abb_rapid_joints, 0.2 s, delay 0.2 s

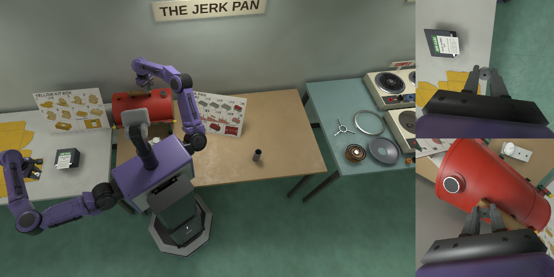R joints 133 18 26 71 -8 -84 27, 606 -241 348, 0 0 -100, -26 97 0, 26. L joints 153 81 31 93 -44 -114 101, 455 515 328, 0 0 -100, -82 57 0, 27. Torso joints 795. Base. Camera -464 53 1591, 39 -28 -88, -58 -81 0
T_ROB_R: MoveAbsJ [132.8,18.1,25.6,70.6,-7.8,-84.5,26.9], vmax, fine, tool0;
T_ROB_R: g_MoveTo 25.6;
T_ROB_L: MoveAbsJ [152.6,80.9,31.3,92.8,-44.0,-114.1,100.6], vmax, fine, tool0;
T_ROB_L: g_MoveTo 26.8;
Set_torso [795.4];
Set_base [0.0,0.0,0.0];

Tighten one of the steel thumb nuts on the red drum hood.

T_ROB_R: MoveAbsJ [133.5,16.2,22.7,70.3,-4.8,-83.4,36.6], vmax, fine, tool0;
T_ROB_R: g_MoveTo 0.0;
T_ROB_L: MoveAbsJ [152.4,80.7,31.3,92.7,-43.9,-113.9,100.4], vmax, fine, tool0;
T_ROB_L: g_MoveTo 0.0;
